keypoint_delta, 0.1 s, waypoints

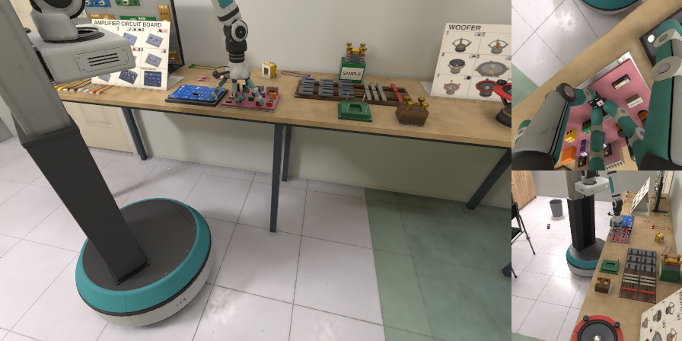R -73 426 999, 0 100 0, 24 0 97, 19, tips 0 -17 146, 104 -34 136, 10 14 147, -10 14 146, -104 -34 136. Base. Camera 1239, 0 63 78, 100 1 0

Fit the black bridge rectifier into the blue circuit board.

R500485500503500514497500486t500505497i496502503m497496498r502497498l506502504
